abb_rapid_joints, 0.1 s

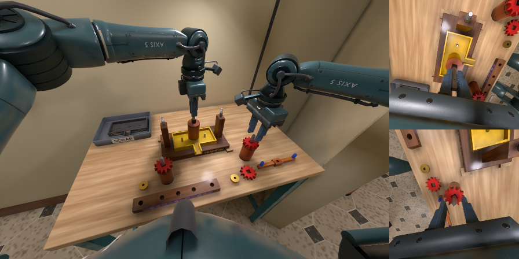R joints 106 55 -99 111 -79 91 -45, 422 -234 131, 0 0 -100, 98 18 0, 34. L joints 114 2 -108 67 -62 85 -20, 505 -27 175, 0 0 -100, -98 -19 0, 11. Torso joints 264. Base. Head -4 42. Camera 113 -5 439, 74 -5 -67, -7 -100 0
T_ROB_R: MoveAbsJ [106.2,54.8,-98.8,111.1,-79.5,90.9,-44.9], vmax, fine, tool0;
T_ROB_R: g_MoveTo 34.0;
T_ROB_L: MoveAbsJ [113.8,2.2,-107.8,66.6,-61.6,85.0,-19.8], vmax, fine, tool0;
T_ROB_L: g_MoveTo 11.3;
Set_torso [264.2];
Set_base [0.0,0.0,0.0];
Set_head [-3.8,41.8];

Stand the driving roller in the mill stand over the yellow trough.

T_ROB_R: MoveAbsJ [105.7,54.9,-99.1,111.3,-80.0,90.3,-44.8], vmax, fine, tool0;
T_ROB_L: MoveAbsJ [113.4,2.3,-108.0,66.9,-61.8,84.6,-19.7], vmax, fine, tool0;
T_ROB_L: g_MoveTo 6.7;
Set_base [0.0,-0.1,0.0];
